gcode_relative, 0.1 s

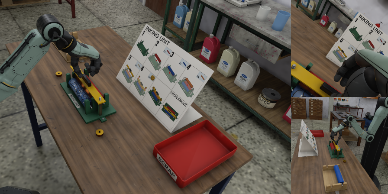R 431 -348 143, 0 0 -100, 70 -72 0, 28, tips 19 33 148, 30 80 150, 8 79 150, -14 48 80. Camera -377 -648 776, 75 4 -66, 16 -98 12

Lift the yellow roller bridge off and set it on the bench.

G91 G1 X-0.3 Y-0.6 Z-7.6 A0.2 B0.1 C-0.3 S27.8
